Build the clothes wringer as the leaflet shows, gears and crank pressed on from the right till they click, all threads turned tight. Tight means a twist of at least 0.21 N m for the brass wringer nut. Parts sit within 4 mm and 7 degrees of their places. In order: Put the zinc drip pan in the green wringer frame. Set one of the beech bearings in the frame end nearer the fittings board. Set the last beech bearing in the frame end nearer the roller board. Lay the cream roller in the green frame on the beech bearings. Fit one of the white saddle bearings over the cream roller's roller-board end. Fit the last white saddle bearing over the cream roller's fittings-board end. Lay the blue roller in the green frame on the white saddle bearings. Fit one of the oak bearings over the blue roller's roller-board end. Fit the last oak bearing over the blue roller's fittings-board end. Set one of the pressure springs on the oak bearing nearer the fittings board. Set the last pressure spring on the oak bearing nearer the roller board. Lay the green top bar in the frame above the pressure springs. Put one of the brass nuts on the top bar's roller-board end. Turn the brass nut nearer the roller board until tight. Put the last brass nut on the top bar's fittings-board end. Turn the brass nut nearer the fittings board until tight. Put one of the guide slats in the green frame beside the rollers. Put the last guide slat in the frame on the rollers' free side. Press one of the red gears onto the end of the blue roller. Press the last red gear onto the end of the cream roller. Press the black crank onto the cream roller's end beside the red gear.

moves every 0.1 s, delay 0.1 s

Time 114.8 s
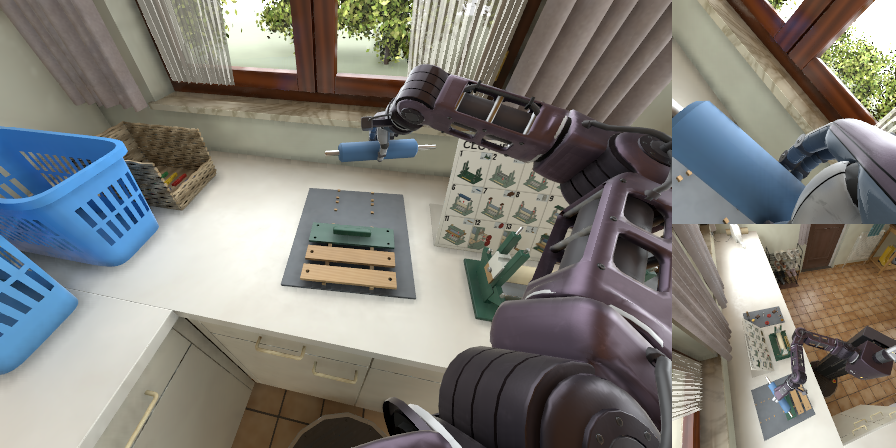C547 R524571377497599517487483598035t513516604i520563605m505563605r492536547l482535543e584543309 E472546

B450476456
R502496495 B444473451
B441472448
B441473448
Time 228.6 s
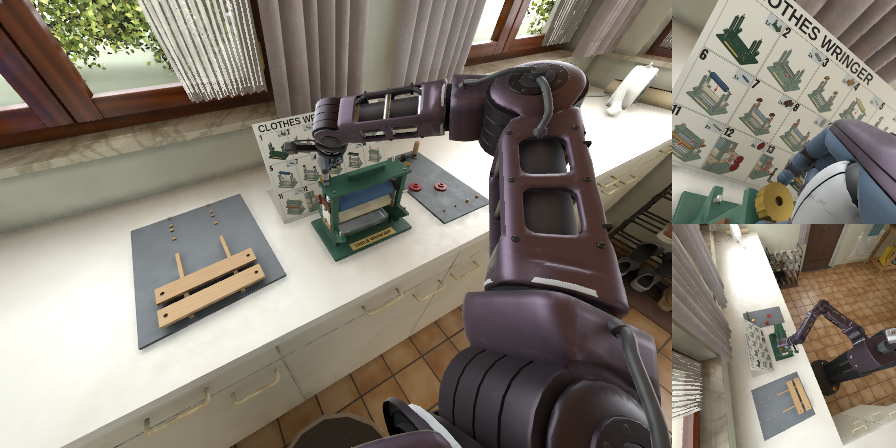C546 R493588376501600500486500599020t513517604i513561605m506536562r492533554l482532549e557530322 E472546

R500499498500447500500
R501499499501447500500t500503500i500497500l500501501
R499499499501449501500t500505500i500496500e507524503
R499499499500448501500i500496500e499532507
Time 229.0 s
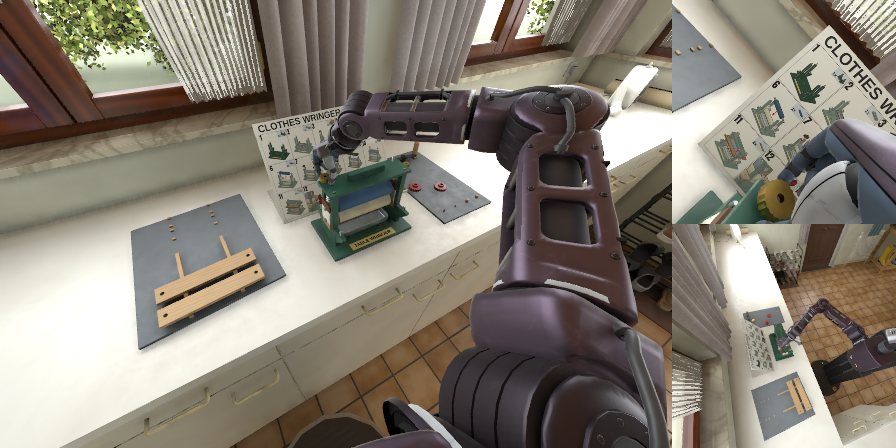C546 R493588375501600500426501568017t513518604i513560605m506536562r492533555l482533550e564538322 E472546

R499499498500456500500t500504500i500496500
R500500498501471500500t500499500i500496500
R499500498501497500500t500502499i501497499
R500499498500525500500t500511497i501490497m500500498r500501499l500500499
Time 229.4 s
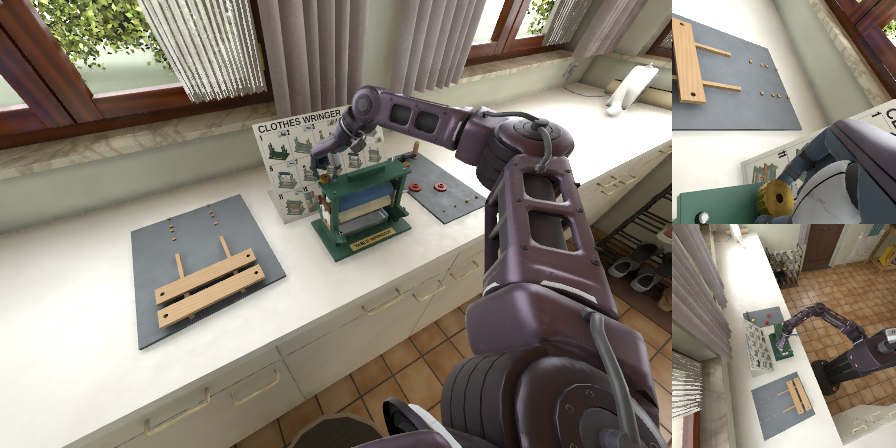C546 R493589375500600500403500524014t513520605i512557605m506536562r492533555l482533550e562545323 E472546

R500499498500545500500t501520494i502484495m500500497r500500498l500500498
R500499498501552500500t502521494i503482494r500500497l501500498e506481494
R499499499501554500500i503481494m500500497l501500498
R499499500500556500500t503519494m500500497r500500498l501500498
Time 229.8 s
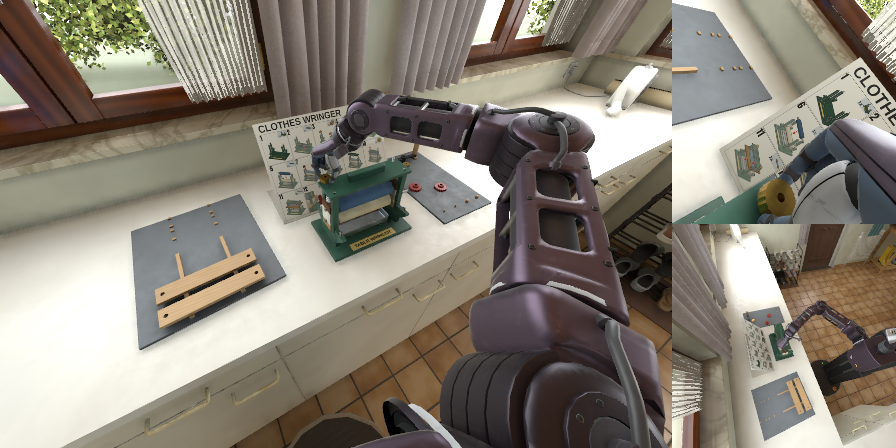C546 R493589375501600500431501572010t512523604i513556605m506536560r492533553l482533548e564539322 E472546

R499499500500559501500r500500498l500500498e473483507
R499499500501561501500t504519494m500500497r500500498l500500498
R499499500501562500500e452475507
R499500500500561500500m500500497r500500498l500500498e441468503
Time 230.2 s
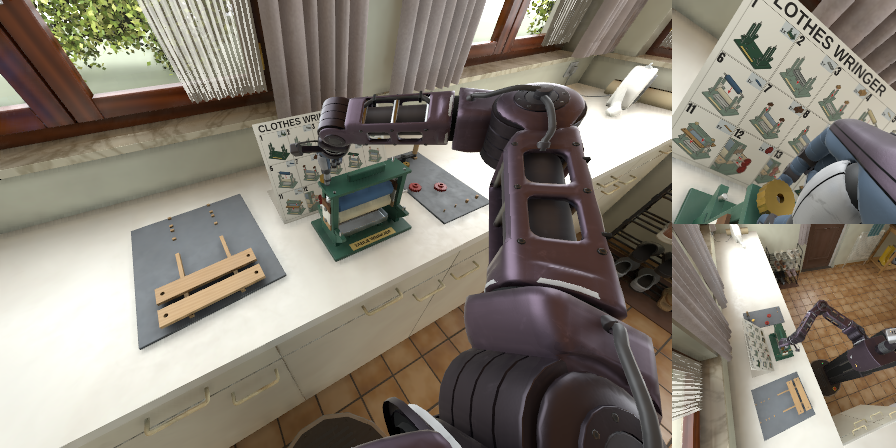C546 R493589375500600500502500600011t512523604i512555605m506537556r492533550l482533546e552532325 E472546

R500499501500559500500t503516495i503485495e435466498
R500499501501544500500t501507499i501495499m500500501r500501500l501500500e449477496
R500498501501523499500t500499500i500501500r500500501l500500501
R500499500500489500500t501498500i499504500e505492497
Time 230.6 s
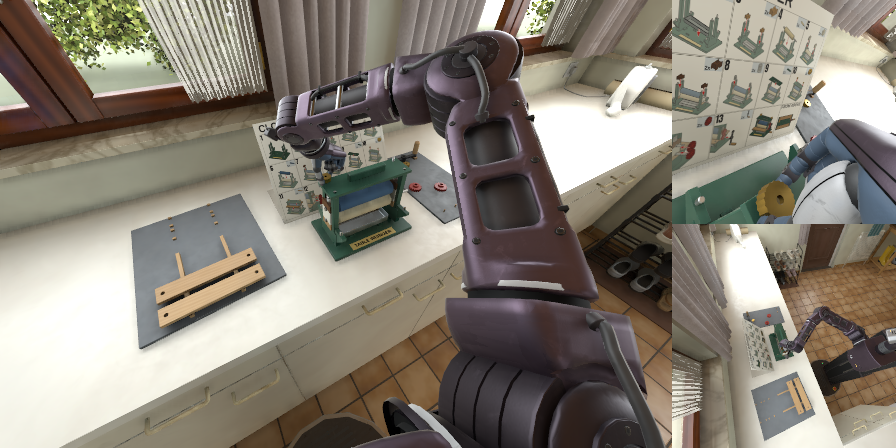C546 R494588376500600500561500579012t511521604i513555605m506536554r492533549l482533544e535523324 E472546

R500500499499461500500t502497500i499505500
R499500497499444500500e555511498
R499500497499440500500e563532500
R499499498499439500500
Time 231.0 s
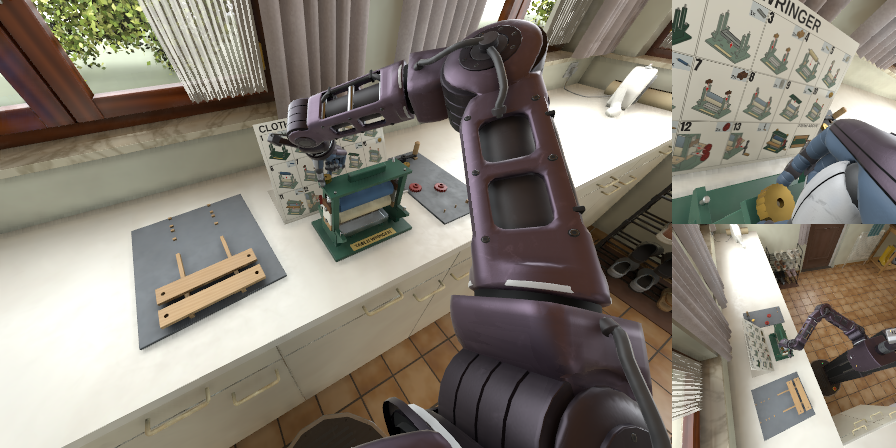C546 R493589376501600500519500598018t512517605i512560605m506537556r492533550l482533545e550526323 E472546

R499499498500438500500t500499500m500500502r500500502l500500501
R498499498500441501500i500501500m500500504l500500502
R499499498500446501500m500500505l500500503
R499499499500448501500t501506500i501496500m499500505r499501504l500500504
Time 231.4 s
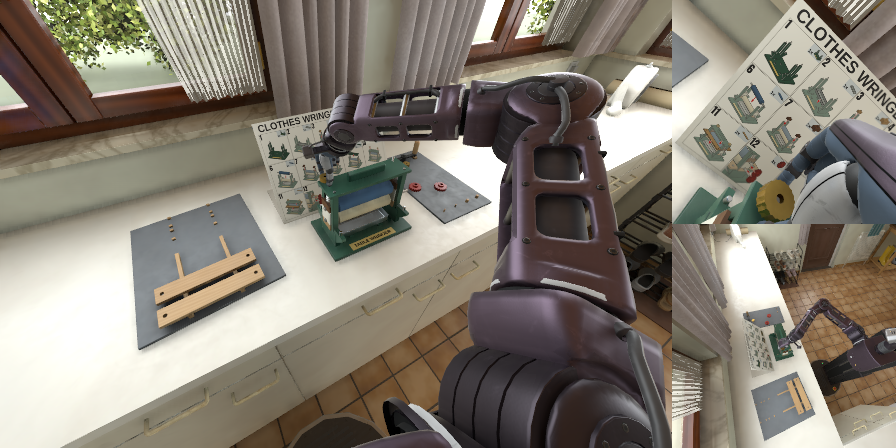C546 R493588375502600499444501583019t512517605i512561605m506536558r492533552l482533547e563534321 E472546

R499499499500448501500e502531506
R500499499500452501500
R500500499500466501500t500500499i500496500r500500501
R499499499501488501500t500504499
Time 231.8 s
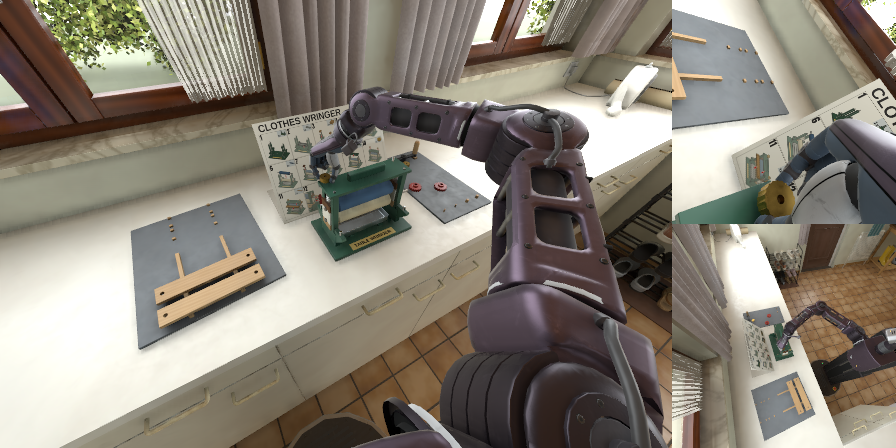C546 R493588375501600500405501531014t513521605i513559605m505536562r491534555l482533550e562544323 E472546

R499499498501517500500t500513497i501488497m500500498r500500498l501500498
R500499498500540500500m500500497
R499499498500550500500t500511497i501492497r500500497
R499499499500552500500t503512497i502489497m500500497l500500498
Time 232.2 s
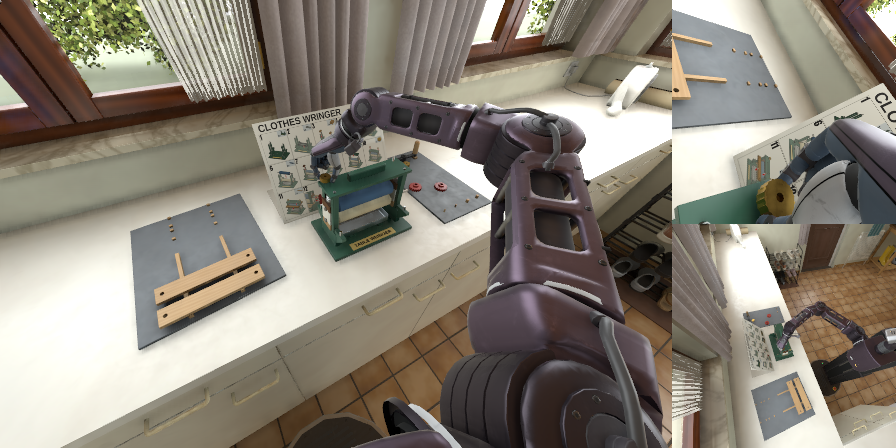C546 R493588375501600500416501555012t511522604i513556605m505536560r492534553l482533549e565540322 E472546

R499499499501555500500t503514496i502487496r500500498
R499499500501558500500t504516496i502485496m500500497r500500498l500500498
R498498500501561500500t504518495i502483495r500500498l501500498e466481508
R498499500500562500500t504520494i502482494m500500497r500500498e455476508
